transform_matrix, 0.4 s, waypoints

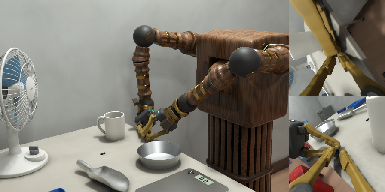R 475 -64 23, 56 80 -22, 53 -55 -64, 12. L 490 -34 20, 56 -52 -65, -58 31 -75, 6. Camera 1210 1068 567, -52 -80 -28, -83 56 -4
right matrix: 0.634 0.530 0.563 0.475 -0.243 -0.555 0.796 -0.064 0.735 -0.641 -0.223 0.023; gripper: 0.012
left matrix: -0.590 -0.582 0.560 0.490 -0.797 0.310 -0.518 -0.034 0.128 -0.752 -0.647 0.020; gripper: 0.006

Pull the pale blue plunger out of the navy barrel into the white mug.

right matrix: 0.633 0.531 0.564 0.476 -0.244 -0.554 0.796 -0.065 0.735 -0.641 -0.221 0.011; gripper: 0.001
left matrix: -0.590 -0.584 0.558 0.491 -0.797 0.308 -0.520 -0.035 0.132 -0.751 -0.647 0.017; gripper: 0.002
